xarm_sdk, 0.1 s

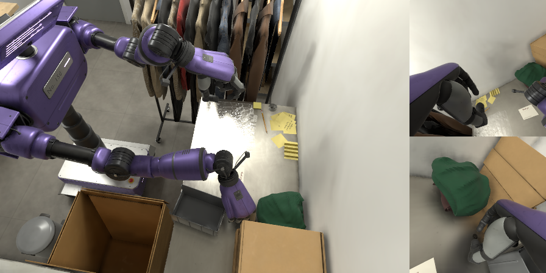R 1104 -409 5, 0 0 -100, 61 -79 0, 15, tips 29 53 195, 30 112 198, 11 76 130, -17 70 116, -38 68 104. L 957 -106 475, 20 3 -98, -97 -14 -21, 15, tips 29 -53 196, 30 -111 198, 11 -76 130, -17 -70 116, -37 -68 104. Camera 996 -789 1287, -9 52 -85, 99 16 -1
right.set_servo_cartesian([1103.8, -408.9, 5.5, 180.0, 0.0, 37.9])
right.set_gripper_position(76)
right.move_thumb(28.9, 52.5, 195.5)
right.move_index(29.8, 111.8, 197.9)
right.move_middle(11.3, 75.8, 129.8)
right.move_ring(-17.0, 70.1, 116.1)
right.move_little(-37.6, 68.3, 104.4)
left.set_servo_cartesian([956.6, -105.5, 475.4, -168.1, -0.2, -82.0])
left.set_gripper_position(75)
left.move_thumb(28.8, -52.7, 195.8)
left.move_index(30.0, -111.4, 198.2)
left.move_middle(10.8, -75.9, 129.8)
left.move_ring(-17.3, -70.2, 115.8)
left.move_little(-37.2, -68.4, 104.4)

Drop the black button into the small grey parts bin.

right.set_servo_cartesian([1103.8, -409.4, 2.5, 180.0, 0.0, 37.8])
right.set_gripper_position(77)
right.move_thumb(29.1, 52.2, 196.1)
right.move_index(29.7, 111.7, 197.9)
right.move_middle(11.3, 76.0, 130.1)
right.move_little(-37.3, 68.3, 104.5)
left.set_servo_cartesian([956.7, -105.6, 475.4, -168.1, -0.1, -81.9])
left.move_thumb(29.1, -52.6, 196.1)
left.move_index(29.8, -111.3, 198.2)
left.move_middle(10.7, -76.1, 130.1)
left.move_ring(-17.4, -70.1, 115.2)
left.move_little(-36.7, -68.4, 104.4)
